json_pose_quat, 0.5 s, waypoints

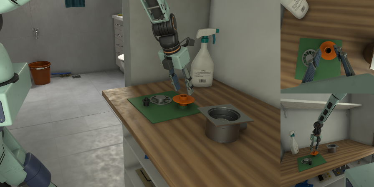R 646 222 92, 37 22 -90, 51 -86 0, 53. Camera 274 -663 449, 20 91 -37, 98 -22 -1
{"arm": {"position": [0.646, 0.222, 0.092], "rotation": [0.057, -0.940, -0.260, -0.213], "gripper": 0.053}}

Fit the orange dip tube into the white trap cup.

{"arm": {"position": [0.646, 0.222, 0.068], "rotation": [0.057, -0.940, -0.259, -0.214], "gripper": 0.048}}
